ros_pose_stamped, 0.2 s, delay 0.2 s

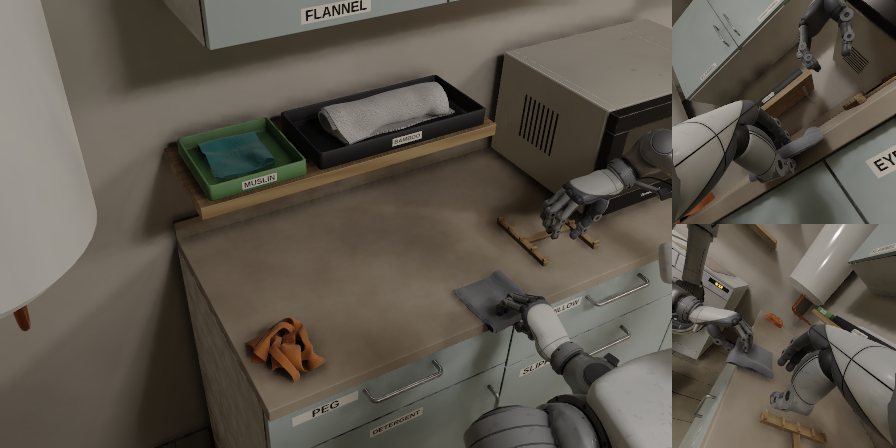R 661 -170 114, -2 37 -93, -6 93 37, 42, tips 14 22 134, 25 80 136, 6 80 135, -12 80 132. L 561 -25 6, 79 24 -57, -55 -16 -82, 13, tips 16 -35 134, 25 -64 135, 6 -64 136, -11 -64 131. Base. Camera -330 543 996, 78 -18 -61, -23 -97 -1
right_pose: {position: {x: 0.6610, y: -0.1705, z: 0.1138}, orientation: {x: 0.029, y: -0.982, z: -0.188, w: 0.003}}
right_gripper: {position: 0.0425}
right_thumb: {thumb_x: 0.0139, thumb_y: 0.0217, thumb_z: 0.1339}
right_index: {index_x: 0.0251, index_y: 0.0804, index_z: 0.1356}
right_middle: {middle_x: 0.0065, middle_y: 0.0804, middle_z: 0.1352}
right_ring: {ring_x: -0.0117, ring_y: 0.0802, ring_z: 0.1317}
left_pose: {position: {x: 0.5610, y: -0.0249, z: 0.0057}, orientation: {x: -0.711, y: 0.529, z: -0.275, w: 0.373}}
left_gripper: {position: 0.0130}
left_thumb: {thumb_x: 0.0160, thumb_y: -0.0349, thumb_z: 0.1341}
left_index: {index_x: 0.0251, index_y: -0.0644, index_z: 0.1354}
left_middle: {middle_x: 0.0060, middle_y: -0.0639, middle_z: 0.1358}
left_ring: {ring_x: -0.0114, ring_y: -0.0644, ring_z: 0.1312}
base: {forward: 0.0000, left: 0.0000, turn_left: 0.000}

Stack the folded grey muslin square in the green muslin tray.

right_pose: {position: {x: 0.6613, y: -0.1704, z: 0.1135}, orientation: {x: 0.029, y: -0.982, z: -0.188, w: 0.004}}
right_gripper: {position: 0.0424}
right_thumb: {thumb_x: 0.0140, thumb_y: 0.0215, thumb_z: 0.1339}
right_index: {index_x: 0.0251, index_y: 0.0805, index_z: 0.1356}
right_middle: {middle_x: 0.0065, middle_y: 0.0805, middle_z: 0.1351}
right_ring: {ring_x: -0.0117, ring_y: 0.0803, ring_z: 0.1317}
left_pose: {position: {x: 0.5613, y: -0.0248, z: 0.0115}, orientation: {x: -0.717, y: 0.535, z: -0.264, w: 0.359}}
left_gripper: {position: 0.0000}
left_thumb: {thumb_x: 0.0173, thumb_y: -0.0411, thumb_z: 0.1342}
left_index: {index_x: 0.0252, index_y: -0.0565, index_z: 0.1356}
left_middle: {middle_x: 0.0060, middle_y: -0.0568, middle_z: 0.1349}
left_ring: {ring_x: -0.0114, ring_y: -0.0569, ring_z: 0.1313}
base: {forward: -0.0002, left: 0.0000, turn_left: 0.000}
